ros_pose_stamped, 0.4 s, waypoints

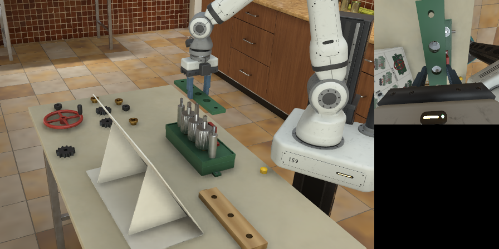R 183 -381 227, 0 0 -100, -82 57 0, 48. Base. Camera 1325 170 776, -79 -40 -47, -47 88 4
pose: {position: {x: 0.1832, y: -0.3811, z: 0.2274}, orientation: {x: 0.466, y: -0.885, z: -0.002, w: 0.002}}
gripper: {position: 0.0479}
base: {forward: 0.0000, left: 0.0000, turn_left: 0.000}

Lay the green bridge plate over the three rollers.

pose: {position: {x: 0.1836, y: -0.3817, z: 0.2048}, orientation: {x: 0.466, y: -0.885, z: -0.001, w: 0.001}}
gripper: {position: 0.0379}
base: {forward: 0.0001, left: 0.0000, turn_left: 0.000}
